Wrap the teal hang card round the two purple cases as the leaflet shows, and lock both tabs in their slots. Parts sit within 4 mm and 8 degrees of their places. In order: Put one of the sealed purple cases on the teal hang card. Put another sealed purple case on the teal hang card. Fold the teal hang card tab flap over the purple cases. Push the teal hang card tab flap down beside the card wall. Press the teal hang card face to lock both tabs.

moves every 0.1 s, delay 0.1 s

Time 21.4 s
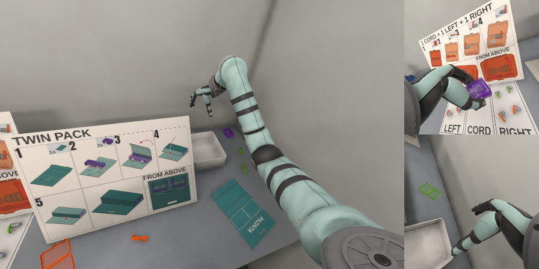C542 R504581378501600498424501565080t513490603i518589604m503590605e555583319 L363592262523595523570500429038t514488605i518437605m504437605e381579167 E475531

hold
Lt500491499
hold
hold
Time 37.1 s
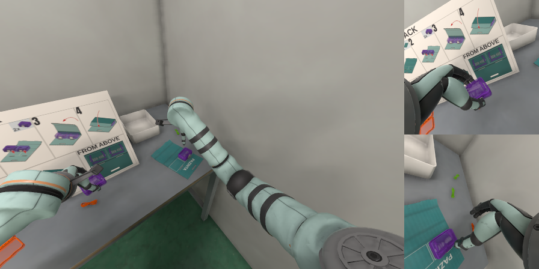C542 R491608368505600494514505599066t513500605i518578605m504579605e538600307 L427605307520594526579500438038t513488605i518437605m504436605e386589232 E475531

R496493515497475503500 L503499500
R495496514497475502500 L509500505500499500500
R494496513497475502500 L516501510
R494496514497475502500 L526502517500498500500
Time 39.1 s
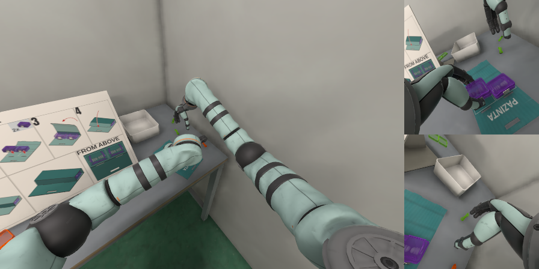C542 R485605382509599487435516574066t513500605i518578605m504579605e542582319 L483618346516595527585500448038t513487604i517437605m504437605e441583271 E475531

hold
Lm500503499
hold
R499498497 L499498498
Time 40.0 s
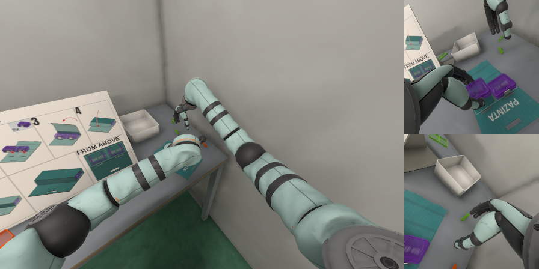C542 R485605382510599487435516574066t513500605i518578605m504579605e542582319 L483617345516595527585500448038t513487604i517437605m504437605e440583271 E475531

L500507497501499499500
L500512497
L500515498
L499513499
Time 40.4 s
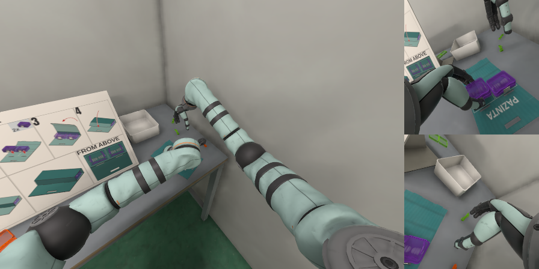C542 R485605382509599487435516574066t513500605i518578605m504579605e542582319 L483621345517595528586500448038t513487604i517437605m504437605e441585270 E475531

L499510498
L499506498
L499503498
hold
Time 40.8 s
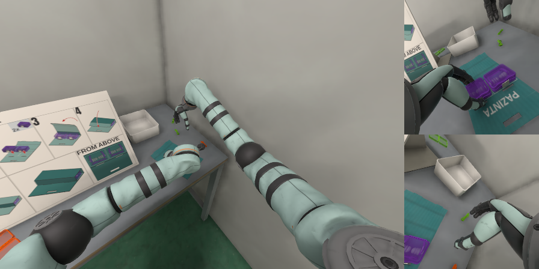C542 R485605382509599487435516574066t513500605i518578605m504579605e542582319 L483627345517594528586500448038t513487604i517437605m504437605e441586269 E475531

hold
Rt500502500i500497500m500497500 L500499499t500493500
Rt500503500m500499500 Lt500498500i500502500m500501500
Rt500508500i500495500m500497500 Lt500501500i500499500m500499500
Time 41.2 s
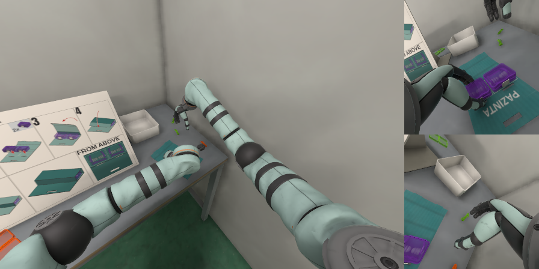C542 R485605382509599487435516574064t513501605i518577605m504577605e542582319 L483627345517595528586500448038t513488605i517437605m504437605e441587269 E475531

Rt500501500i500499500m500499500 Li500498500m500498500
Ri500501500 Lt500501500i500498500m500497500
Lt500502500i500497500m500497500
Lt500505500i500494500m500493501
Lt500504500i500494500m500493501
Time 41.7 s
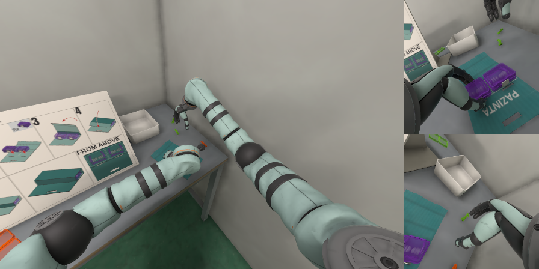C542 R485605382509599487435516574060t513503605i518576605m504576605e542582319 L483627345517595528586500448043t513490605i517434605m504435604e441587269 E475531

Lt500502500m500492501
hold
L499498499m499495501
L499496499
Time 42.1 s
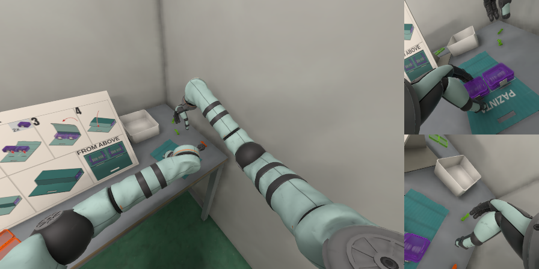C542 R485605382509599487435516574061t513503605i518576605m504576605e542582319 L483627345517594528586500448052t513493605i517429605m504429605e441587269 E475531

L499492499
L500484498500501500500m500501500e497493504
L500479498499502501500m500503499e497490505
L501479498496506502500
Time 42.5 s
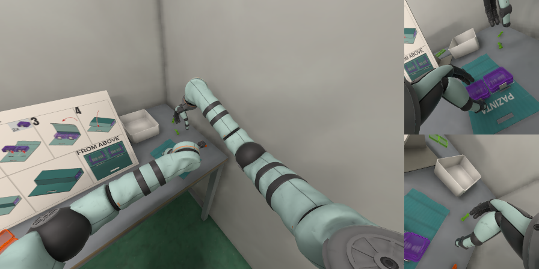C542 R485604382510599487435516574061t513503605i518576605m504576605e542582319 L483622345517595528585500448053t513493605i517429605m503426606e440585269 E475531

L502482499494511504500
L503488499492516507500
L504494498491520509500
L504498498491521511500
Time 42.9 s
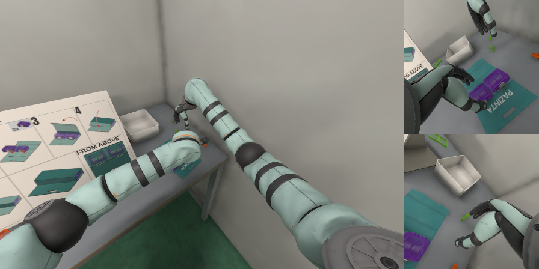C542 R485604382509599487435516574061t513503605i518576605m504576605e543582319 L484617345513598515573501432052t513493605i517429605m503428605e440580272 E475531

L504499498491522512500
L505499498492522512500
L505498498493522513500
L505499497494521514500
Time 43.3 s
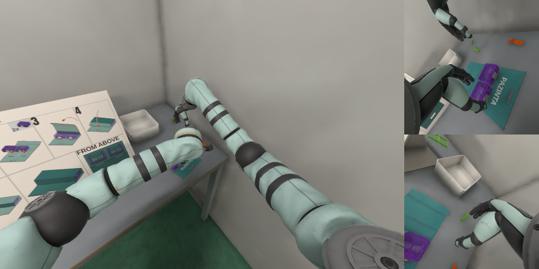C542 R485604382510599487435516574061t513503605i518576605m504576605e543582319 L486617344496600500546502411052t513493605i517429605m503428605e441576273 E475531

L506499496496521514500e504490503
L505499496497522514500
R499498497500499500500 L505499496498522514500
R495499493500497500500 L505500496499522514500
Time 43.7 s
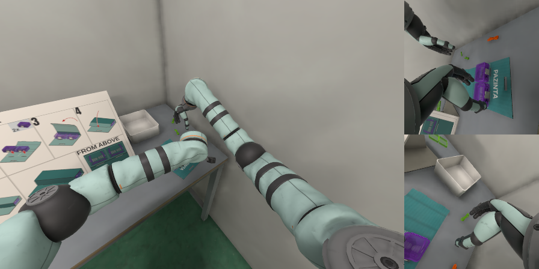C542 R485604382509599487435516574061t513503605i518576605m504576605e542582319 L487617343476597498518503402052t513493605i517429605m503428605e442573274 E475531

R490500488500494500500 L505500496501521514500
R484503480500490500500 L505500496502521515500
R479505474500486500500 L505500496503521515500
R476507472501485500500 L506501497504521514500
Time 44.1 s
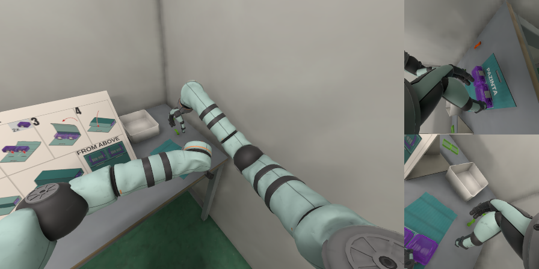C542 R480606375511599489426516565061t513503605i518576605m504576605e541584318 L489618342453588513480504402052t513493605i517429605m503428605e442572275 E475531

R476509473500485500500 L508502499505521513500
R480512477500488500500 L509503501506520511500e498494502
R485513481500492500500 L509504502506518510500
R490510487500495500500 L507503502505513507500
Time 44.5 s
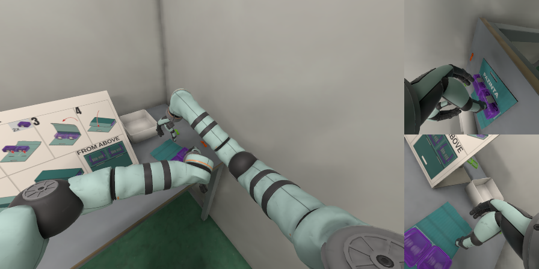C542 R470611365513599492414515549061t513503605i518576605m504576605e538588315 L493619344445575536450505414052t513493605i517429605m503428605e440570275 E475531

R494506492 L504501501503508504500
R497502496500499500500 L502499500
hold
L499498499500500500500
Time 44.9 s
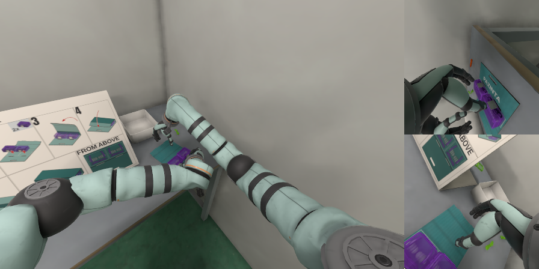C542 R468614363514599492413516546061t513503605i518576605m504576605e537590313 L495620345445571544441505419052t513493605i517429605m503428605e441569275 E475531

hold
L499499499501501500500t500501500i500498500m500499500
R500499500500503500500 L499503499501503500500
R499499502500505500500 L497507500500505500500
R498499502500505500500 L496511501500506500500
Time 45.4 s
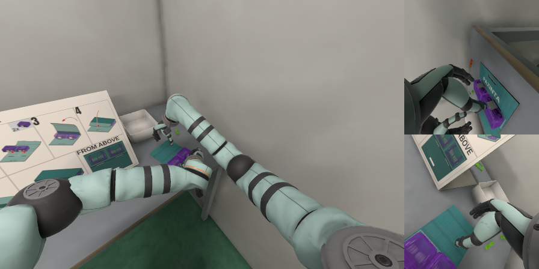C542 R468614363513599492414516548061t513503605i518576605m504576605e537590313 L494621345446570546439505421054t513494605i518428605m503427605e440569275 E475531

R498499502500505500500 L497513501500505500500
L497509501
R499498499500501500500 L497503501501501500500
L497500500
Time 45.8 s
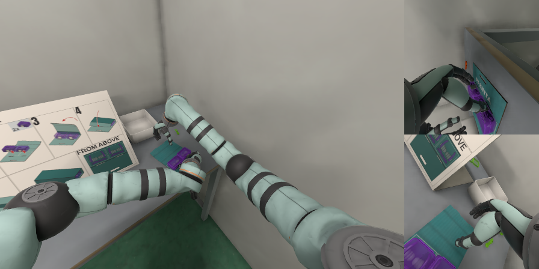C542 R467615364513599491417516553061t513503605i518576605m504576605e536590313 L493626346449570549434505425054t513494605i518427605m503427605e438571275 E475531

L497499500
hold
hold
hold
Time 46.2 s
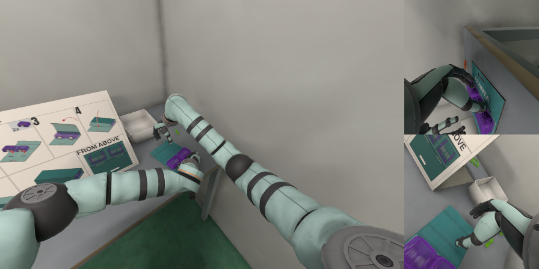C542 R467615364513599491417516553061t513503605i518576605m504576605e536590313 L492627347449570550434505425054t513494605i518427605m503427605e438571275 E475531

R499501499499500499500
R498505500499500498500
R496509501498500497500 L500499499499500499500
R495512502497501496500
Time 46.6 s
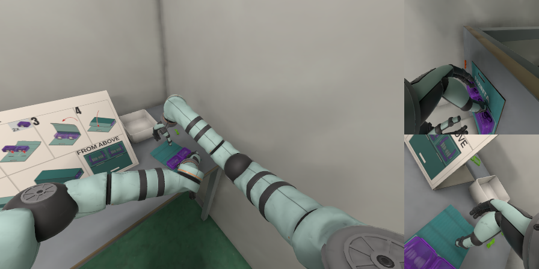C542 R467617365515598489417518553061t513503605i518576605m504576605e535589313 L492627347449570550434505425054t513494605i518427605m503427605e437571275 E475531

R496513501498501496500 L499500499
R497511499499500498500
R499509499 L500501498
R501507498
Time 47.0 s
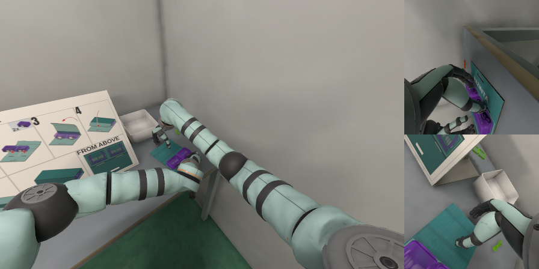C542 R465623366519597485418524553061t513503605i518576605m504576605e531588313 L492628347449571550434505425054t513494605i517427605m503427605e438572274 E475531

R503505497 L500501498
R504503496 L500502499i501501500
R505501496 Li502501500
R506499495
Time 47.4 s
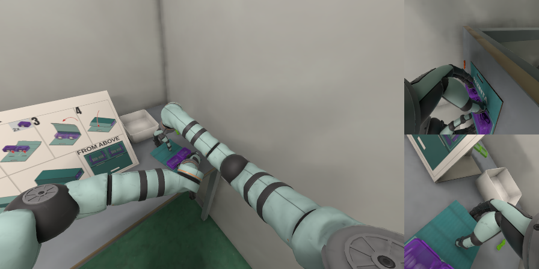C542 R466625365519597486418523553061t513503605i518576605m504576605e532590313 L492628347450570550434506425054t512494605i516427605m503427605e438572275 E475531

R506497495
R505495495i500499500 Li503501501
R505494496500500499500
R504493496i500497501 Lt502500500
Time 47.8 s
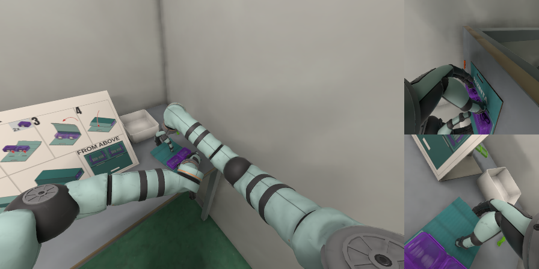C542 R469625363519597486419523553062t513503605i518578605m504576605e535592312 L493628347450570550434506425054t512494605i517427605m503427605e438572275 E475531

R503490497499499499500i500496501 Li503500500
R503488498498497499500
R504486499497496499500i500495500 Li504500500
R505485499497495498500
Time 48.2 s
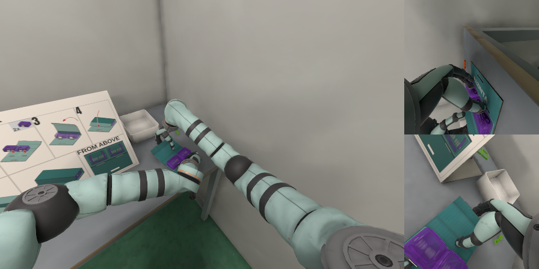C542 R470621363521597485417526550061t513503605i518577605m504576605e535591313 L492628347450570550434506425054t513494604i517427605m503427605e438572275 E475531

R506483497496494498500
R508482496495493497500
R510481495495492497500
R511482494495491498500
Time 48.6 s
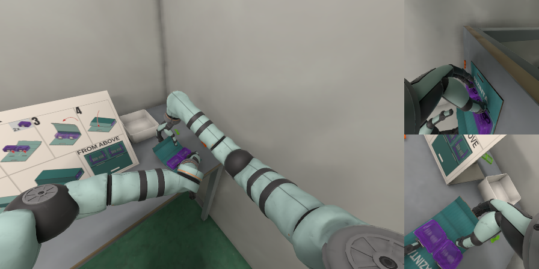C542 R473614361526595481414531540060t513503605i518575605m504576605e535587315 L492628348450570550434506425055t513494604i517427605m503427605e438572275 E475531

R512484493494491498500
R513486492494491498500 Lt501501500
R514488491494491498500
R515490491494491499500
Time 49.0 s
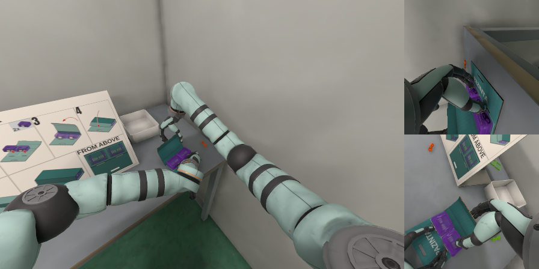C542 R479608358531592477410536525060t513503605i518575605m504576605e536583317 L492628348450570550434506425055t513494604i518427605m503427605e438572275 E475531

R516493490495491500500
R516495490495492500500i500499501 Li504501501
R515498490495492500500
R514500490495491501500
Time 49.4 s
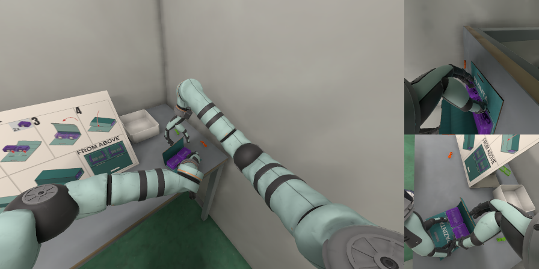C542 R486605354534591475408538510060t513503605i517575606m504576605e541583319 L492628348450570550434506425055t513495604i518427606m503427605e438572275 E475531

R513502491495492500500
R512504492495493500500i501500500 Li503500500
R511506493495494500500i501500499
R510506494496495499500i501501499 Lt500499500
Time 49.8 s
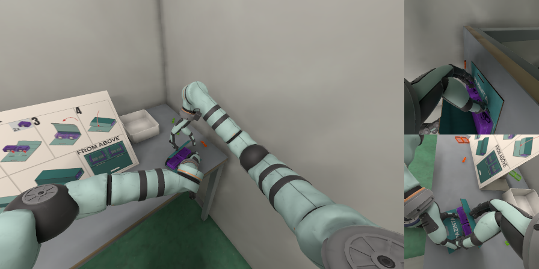C542 R491607351536589473407537498060t513503605i517575606m504576605e546584319 L492628348450570550434506425055t513495604i518428606m503427605e438572275 E475531

R508506495496495498500
R505507496496496498500i500501500e502496502 Li503500500m500500501
R503505497497498498500
R503503498498499498500 Li503500499
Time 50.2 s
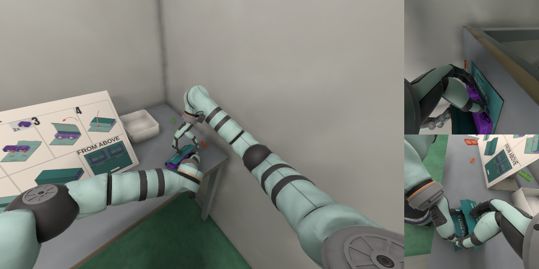C542 R495610349540587470408538488060t513503605i518576605m503575605e549584319 L492628348450570550434506425055t513494604i518427606m503427605e438572275 E475531

R501501499499499499500
R500500499
hold
hold
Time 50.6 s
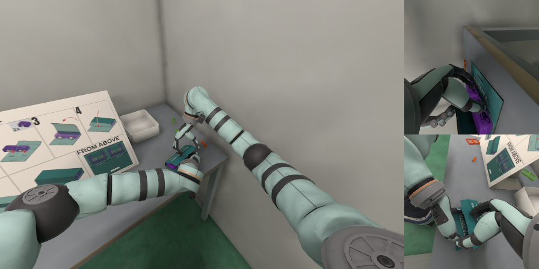C542 R495611349541586470409539487060t513503605i518576605m504576605e549583319 L492628348450570550434506425055t513494604i518427604m503427606e438572275 E475531

R498500500499500499500 Li504501501m500500499
R495501502499500498500m500500501
R493503504499500497500
R491504506498500497500 Lt499500500
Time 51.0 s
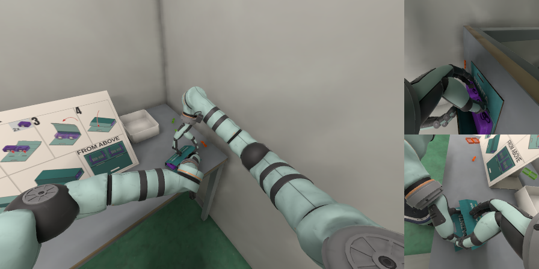C542 R494612350543585468410541486060t513503605i518576605m504575605e547583320 L492628348450570550434506425055t513494604i518427605m503427605e438572275 E475531

R491505505499500499500
R492505504501500501500m499502500 Li503501501
R493506502503500503500
R495506502505500505500
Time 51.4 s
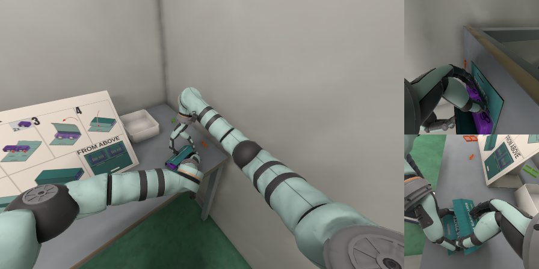C542 R490614352543584468410541486060t513503605i518576605m503575606e540581319 L492628348450570550434506425054t513494604i518427605m503427605e438572275 E475531

R496505502506501507500
R497503502507502508500i499500500m500501500 Li503500500
R498502502508505507500m501500500 L500500498
R499501503509509506500t499501500 L501498496
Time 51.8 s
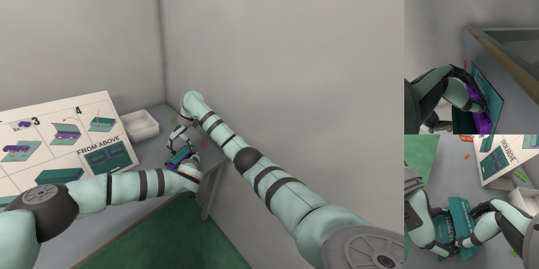C542 R488617354533591475406532492062t514501605i518576605m503577606e542586317 L492627348450570550434506425055t512494604i518427606m503427605e438572275 E475531

R500499504508512503500m500499500e508514493 L503496494
R501498504507515501500t498503500e506511494 L504494492500500502500e502495501
R501498504507516500500t497503500 L506495490501500503500i500501500
R501499503507516499500t498503500 L508497488502500503500i498500500
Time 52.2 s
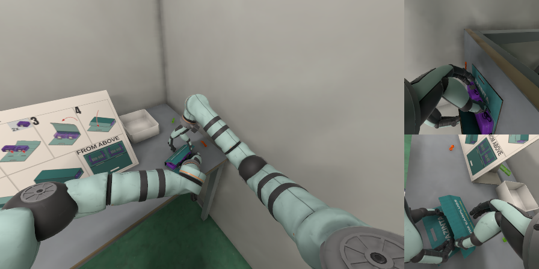C542 R488617356525595480405528515062t513502604i517576605m503576606e547592314 L494626345449569550434505425055t512494604i521427606m503427605e438571275 E475531

R501500503505515497500 L508500489i497500500
R501500503503514496500 L506502491501500502500
R501500502503513496500 L502504494501500502500
R501501502503511497500 L500505497501500501500
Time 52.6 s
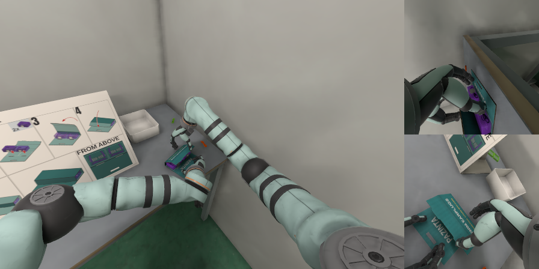C542 R488617358525595481413531538061t512503604i517576605m503576606e549593314 L497627341446567552434504425055t512494604i518427606m503427605e440573275 E475531

R502502500504507501500 L500504498
R503503498505504505500 L500504498
R503505498505502507500 Lt501500500i502500500
R503506498506501508500t501503500
